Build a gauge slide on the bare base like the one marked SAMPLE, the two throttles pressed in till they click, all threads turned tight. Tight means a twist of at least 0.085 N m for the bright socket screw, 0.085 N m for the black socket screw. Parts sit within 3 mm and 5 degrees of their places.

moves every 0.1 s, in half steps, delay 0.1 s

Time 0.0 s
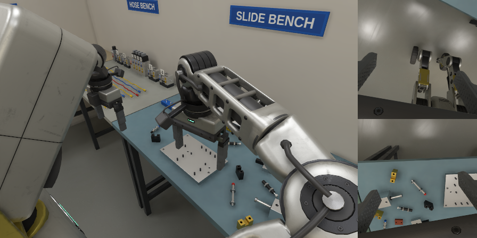C534 R506596348500600500424500565110e535555283 L439603399500600500576500435110e368544386

hold
B502500504
B508500513
B517500526
L500502503 B525501539
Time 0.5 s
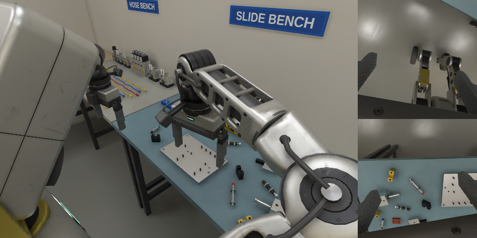C534 R506596351500600500422500563110e536555286 L437602400500600500578500437110e367544386

R499502504 B533502551
B539502561
L498500503 B543502569
L499500502 B546503574
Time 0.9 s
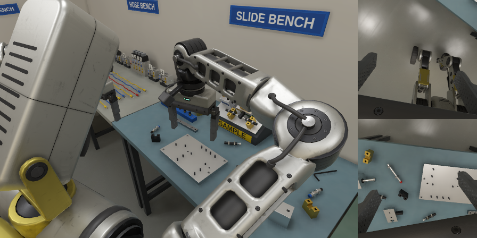C534 R503596376500600500413500550110e543555312 L428602413500600500587500450110e362544388

R499500502 B548504577
B549504577
B547503575
B544503571
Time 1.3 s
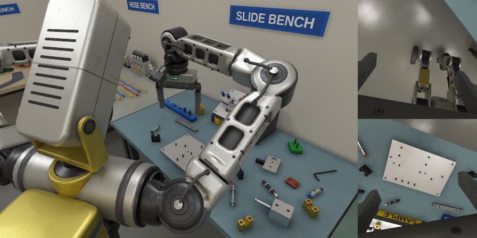C534 R493596409500600500404500529110e546555355 L411602428500600500596500471110e352544388

B540503565
B535502556
B528501545
R502498497 B520501532
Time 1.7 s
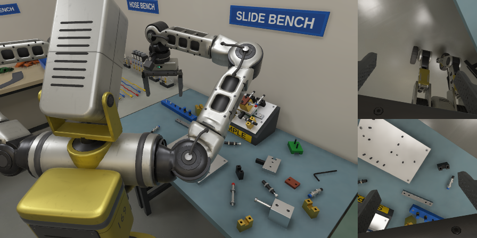C534 R480596433500600500401500511110e540555392 L396603437500600500599500489110e344544387

R502498497 B512500519
L501500498 B505500506
R504500498 L503500500 B502500494
B502500482
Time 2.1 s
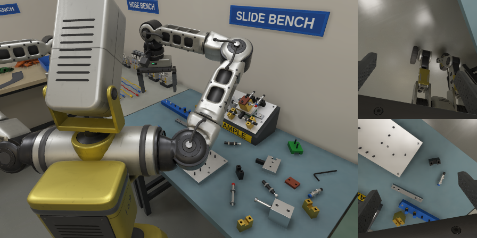C534 R476596439500600500400500506110e537555404 L392603439500600500600500494110e342544386

B505500471
L503500502 B507500460
R502500501 B509499450
B511499442
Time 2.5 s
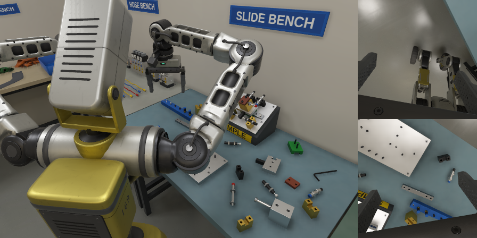C534 R485596437500600500401500516110e542555398 L402603446500600500599500484110e346544396

R503500500 B513499435
B513499429
B514499424
B514499421
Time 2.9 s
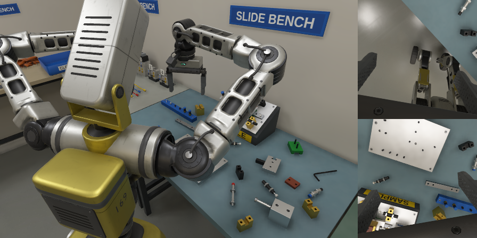C534 R504596433500600500406500535110e552555383 L424603458500600500594500465110e359544419

R501500498 L502500501 B515499419
B514499419
B514499421
B513499425
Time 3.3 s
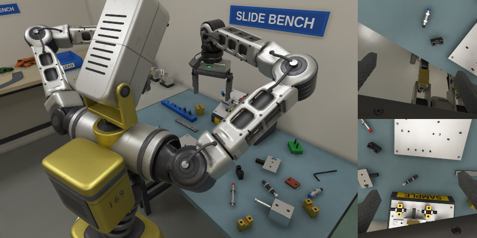C534 R525596422500600500417500556110e560555363 L453603466500600500583500444110e381544443

B513499430
L498500499 B512499437
R499500502 B510500444
B508500453
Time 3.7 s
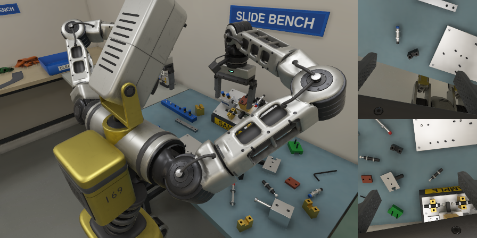C534 R541596410500600500430500572110e563555344 L479603466500600500570500429110e404544460

B506500463
B505500474
L499500502 B503500485
R499500502 L496500502
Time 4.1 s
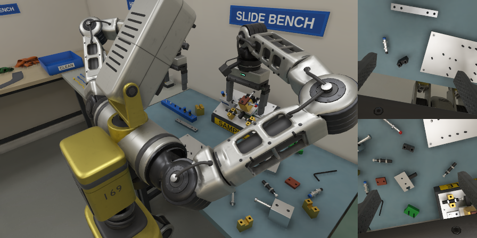C534 R547596402500600500438500578110e562555334 L491603465500600500562500422110e418544466

hold
hold
R500500500
hold
hold
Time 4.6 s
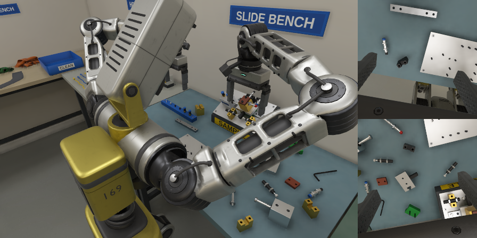C534 R547596402500600500438500578110e562555333 L491603465500600500562500422110e419544467

hold
R500508500e500508500 L500508500e500506500
R500522500e500522500 L500522500e500522500
R500538500e500536500 L500538500e500538500
R500548500e501546498 L500548500e500546500
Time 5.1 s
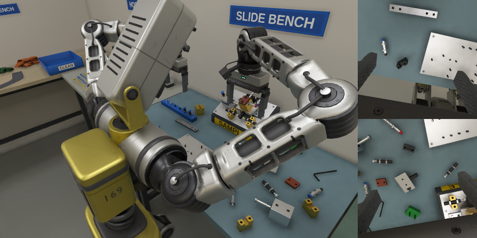C534 R547599402500600500438500578110e562557333 L491606465500600500562500422110e419546467

R500554500e503550500 L500554500e500548503
R500550500e503546500 L500550500e500546503
R500544500e500542500 L500544500e500542500
R500540500e500542500 L500540500e500540497
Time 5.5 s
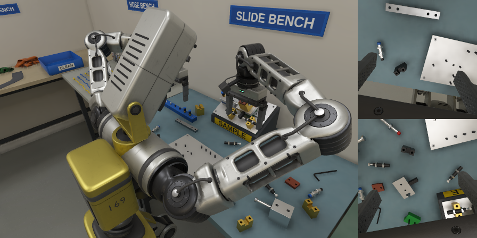C534 R547610402500600500438500578110e563567333 L491617465500600500562500422110e419556468

R500532500e497540500 L500532500e500540497
R500518500e497526500 L500518500e500528497
hold
hold
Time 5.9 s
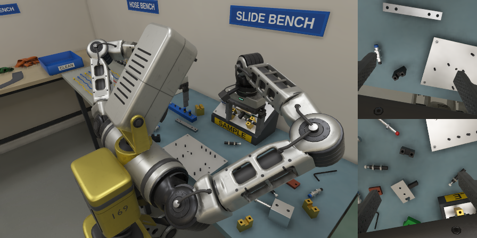C534 R547616402500600500438500578110e562574333 L491622465500600500562500422110e419564467

hold
hold
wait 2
L502500504502500497500
L505498511503502492500
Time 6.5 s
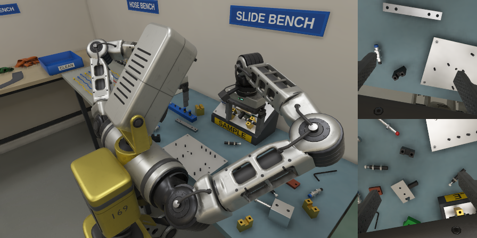C534 R547615402500600500438500578110e562574333 L491622465500600500562500422110e419564467

L507498517505504489500
L511498525509506484500e481506499
L515496530510508480500e475506497
L516490536513510475500e468510500
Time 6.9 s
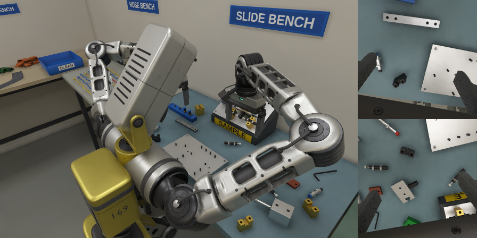C534 R547616402500600500438500578110e562574333 L493622469508600504560498420110e416565467

L520488541515512472500e464514502
L523482546520514468500e460516501
L524476549523516465500e458520500
L526470550528518461500e454526499
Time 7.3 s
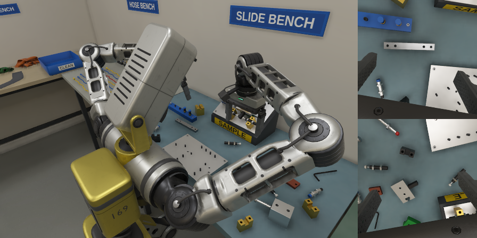C534 R547615402500600500438500578110e562574333 L497619477529595513552496415110e409568467

L527464551532520459500e453532501
L527454549536522457500e453536501
L526444546540526455500e453540501
L525434537544528455500e454546502
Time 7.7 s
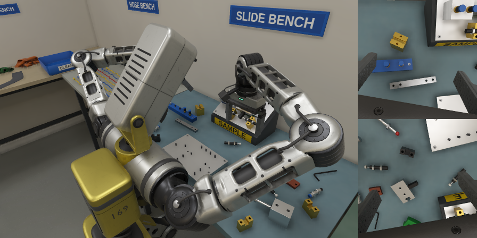C534 R547616402500600500438500578110e562574333 L502611488558577526539502408110e399574467

L522426531550528454500e458550504
L519418518555528451500e460556504
L515410503559530449500e465560504
L511406488563532449500e468566507
